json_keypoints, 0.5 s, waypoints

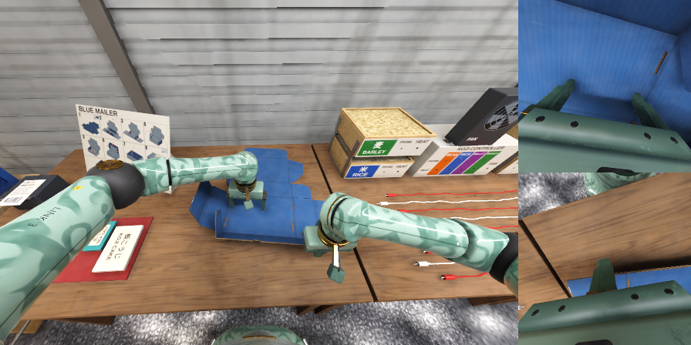R 324 -164 64, 3 0 -100, -2 100 0, 0. L 509 43 15, 0 0 -100, 8 100 0, 104. Base. Head 0 46. Camera 147 0 567, 70 0 -72, 0 -100 0
{"right": {"points": [320.5, -164.4, 184.4, 323.8, -174.2, 64.4, 323.5, -154.2, 64.5]}, "left": {"points": [508.6, 43.1, 134.8, 513.5, 104.9, 14.8, 503.9, -18.8, 14.8]}, "base": [0.0, 0.0, 0.000], "head": [0.001, 0.802]}

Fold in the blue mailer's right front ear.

{"right": {"points": [343.1, -165.1, 184.1, 346.5, -176.4, 64.3, 346.1, -156.4, 64.1]}, "left": {"points": [509.3, 44.7, 124.1, 513.6, 106.4, 4.0, 503.9, -17.2, 4.2]}, "base": [0.1, -0.1, 0.000]}
